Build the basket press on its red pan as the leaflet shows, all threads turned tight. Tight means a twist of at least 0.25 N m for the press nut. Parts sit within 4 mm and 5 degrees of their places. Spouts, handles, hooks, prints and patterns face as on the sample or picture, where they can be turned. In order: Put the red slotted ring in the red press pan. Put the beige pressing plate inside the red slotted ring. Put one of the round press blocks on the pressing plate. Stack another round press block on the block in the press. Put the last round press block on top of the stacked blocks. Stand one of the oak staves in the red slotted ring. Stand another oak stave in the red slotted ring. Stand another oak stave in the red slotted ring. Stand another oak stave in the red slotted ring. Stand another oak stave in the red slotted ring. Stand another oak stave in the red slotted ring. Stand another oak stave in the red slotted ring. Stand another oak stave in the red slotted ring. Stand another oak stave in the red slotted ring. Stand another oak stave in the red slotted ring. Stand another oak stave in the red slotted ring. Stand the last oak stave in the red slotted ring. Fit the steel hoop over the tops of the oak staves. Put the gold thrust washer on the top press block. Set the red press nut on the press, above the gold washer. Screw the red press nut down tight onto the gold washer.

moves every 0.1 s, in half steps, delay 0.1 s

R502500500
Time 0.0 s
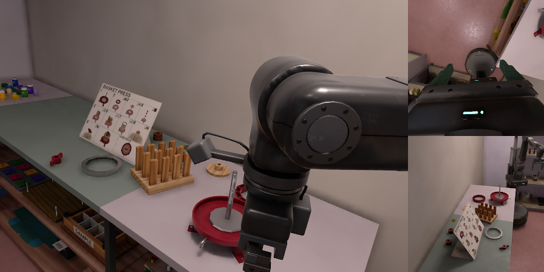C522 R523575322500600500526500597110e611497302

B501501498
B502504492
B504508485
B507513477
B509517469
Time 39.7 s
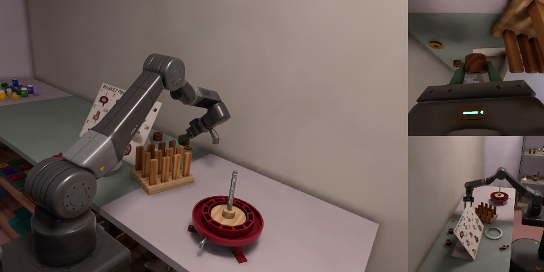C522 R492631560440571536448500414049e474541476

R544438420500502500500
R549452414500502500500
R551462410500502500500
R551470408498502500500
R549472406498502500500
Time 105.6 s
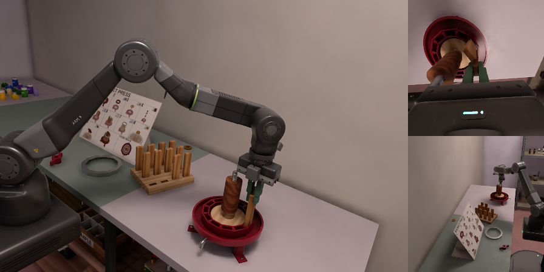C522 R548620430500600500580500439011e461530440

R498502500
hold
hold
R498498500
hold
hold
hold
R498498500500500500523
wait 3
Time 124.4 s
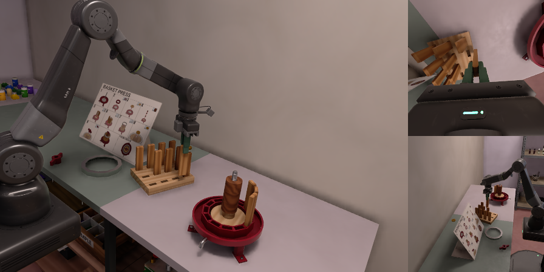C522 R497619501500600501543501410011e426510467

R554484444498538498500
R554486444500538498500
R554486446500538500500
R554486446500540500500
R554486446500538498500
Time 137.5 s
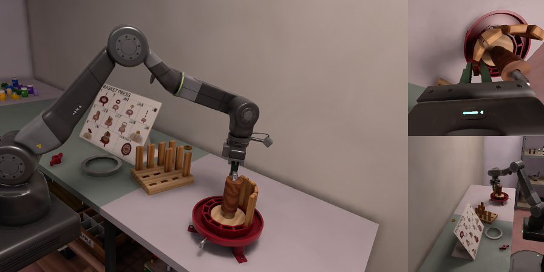C522 R536621458500600500487500401030e452523452

R498494500
R498486500
R496474500
R496462500
R492454503
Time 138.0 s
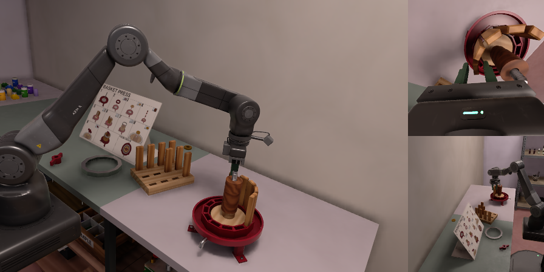C522 R537619458500600500487500401034e452522452

R475458516500496500500
R452468532500492500500
R432482548500486500500
R416494557500482500500
R409504561500478500500
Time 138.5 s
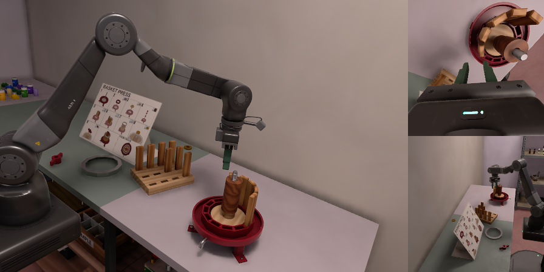C522 R528610464500600500493500400034e443516453

R409508563500478500500
R411512563500478502500
R411512561500480502500
R411510561502480500500
R409510561502478500500
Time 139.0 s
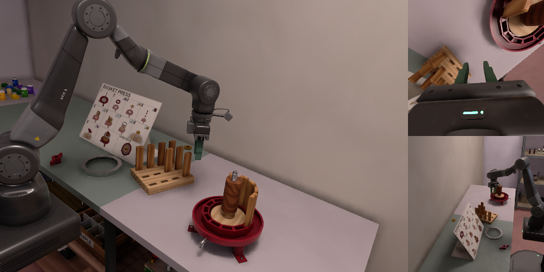C522 R505613481500600499512499401034e428508458

R409510561500478500500
R411512563500478500500
R411512563500480500500
R411512561500480502500
R411510561502478502500
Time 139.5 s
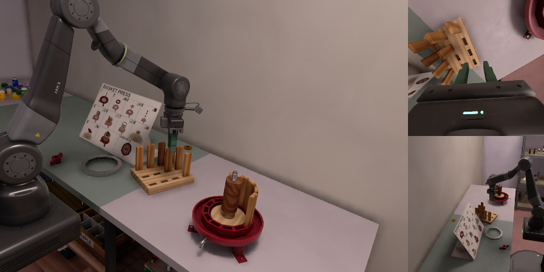C522 R481616498501600499531499405034e415504462

R411512561502478502500
R412512559500480500500
R418514557500482500500
R431516546502486500500
R449516536502490502500
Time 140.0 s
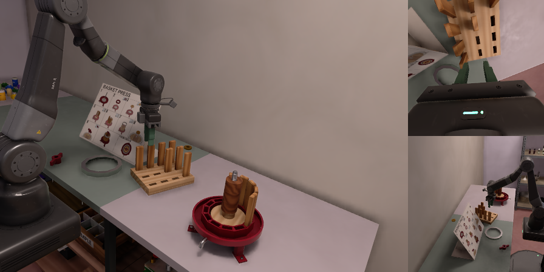C522 R458620514500600499549499413034e405502466

R468514521
R483512511
R492508503500500500500
hold
hold
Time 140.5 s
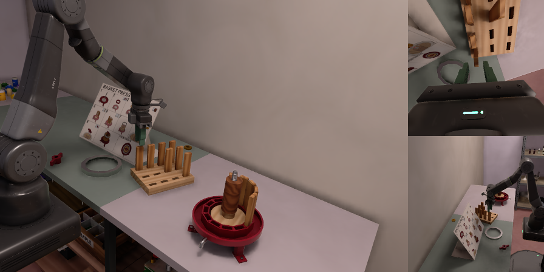C522 R450623520500600500553500415034e403503470

hold
hold
hold
R502500498
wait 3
R498506498
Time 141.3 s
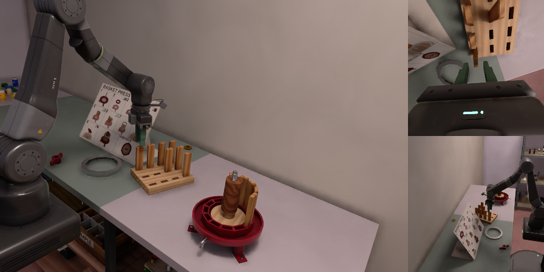C522 R451624520500600500553500415034e403503470

R498516498
R498528498
R500534498
R500532498
R500526498500500500466
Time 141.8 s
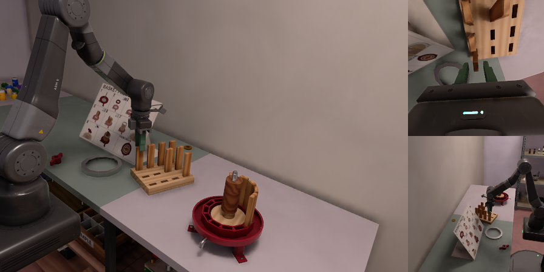C522 R451630520500600500553500415034e405505473

R498518500
R498514498
hold
hold
hold
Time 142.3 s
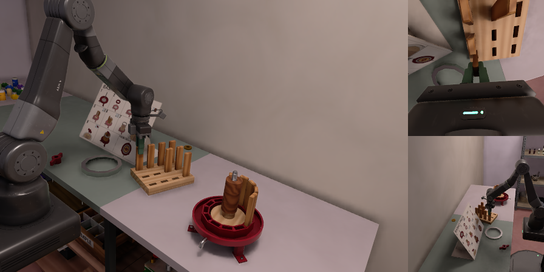C522 R450634520500600500553500415011e406506476

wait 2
R500486500
R500474500
R500462498
R502458496
R517452487
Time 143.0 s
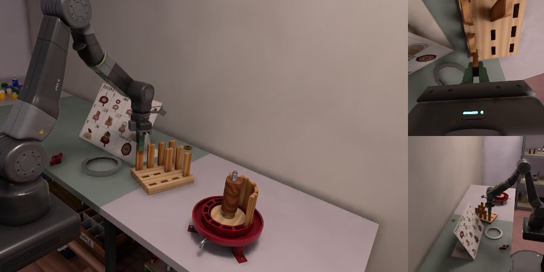C522 R451630520500600500553500415011e405505473

R536454473500502500500
R561460457500504500500
R578468446500506500500
R587476439500506500500
R591480439500504498500
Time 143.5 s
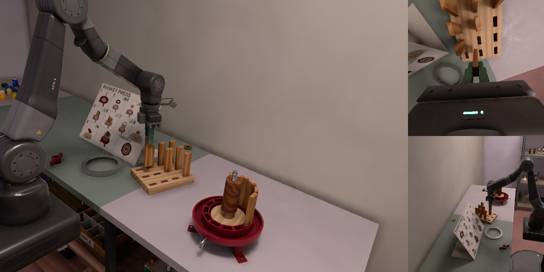C522 R463619512499600500550500414011e407502465

R591482439500504498500
R589484437500506498500
R589484437500506498500
R589484439498506500500
R589484439
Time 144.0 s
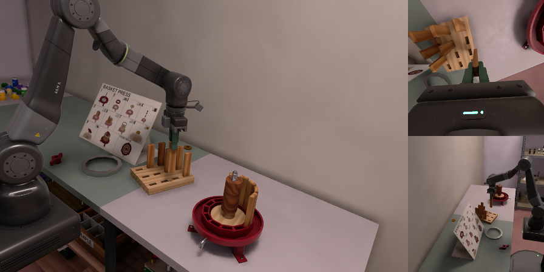C522 R487614495500600501546501411011e417504461

R589484439500504498500
R587484435500506498500
R585486431500506498500
R578492428500506500500
R568496426500506500500
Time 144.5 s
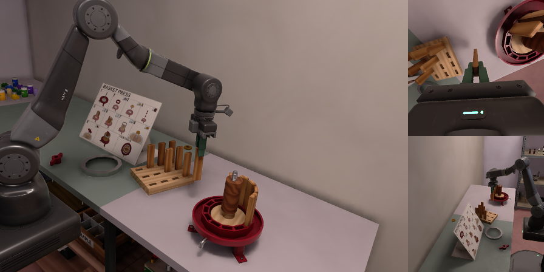C522 R511610478500600500542500409011e431509457

R555498431
R539500441500502498500
R526502452
R519504460498502498500
R514504469
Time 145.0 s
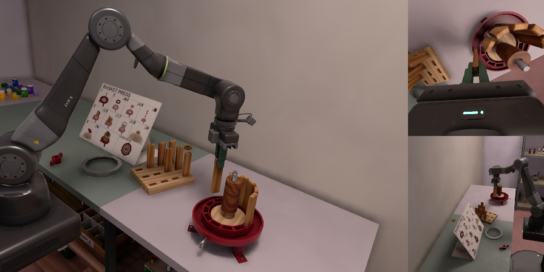C522 R525611462500600501539501408011e441514452

R508502477
hold
R498498496
hold
hold
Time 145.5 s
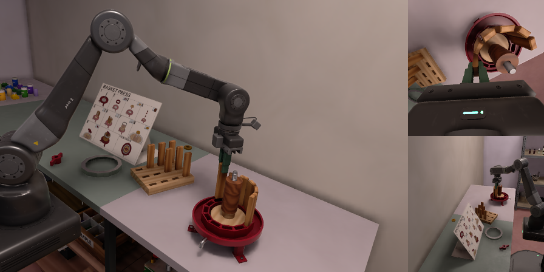C522 R528612457500600500539500408011e443515450

hold
hold
R496496500
hold
R496498500
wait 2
R498504500
R498510502
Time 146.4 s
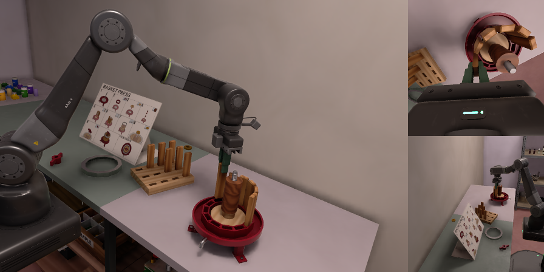C522 R527611457500600500539500408011e443515450

R498514502
R498516500502500500500
R498520498
R498522498
R496522500500500500500
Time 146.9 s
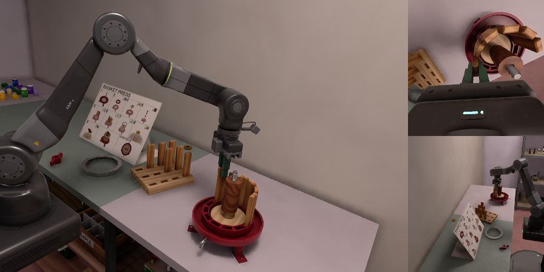C522 R528616457500600500539500408011e444516450

R496520500
R496518500
R498512500
R498506500
hold
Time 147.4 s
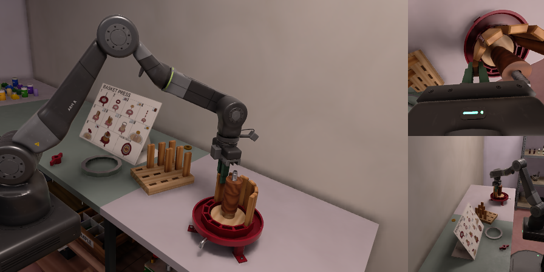C522 R528621457500600500539500408011e446518451

hold
R498498500
hold
hold
hold
R498498500500500500523
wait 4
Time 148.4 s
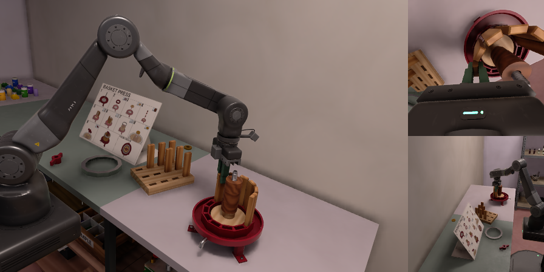C522 R528621457500600500539500408011e446518451

hold
R496494498
R496486500
R496472500
R498460500
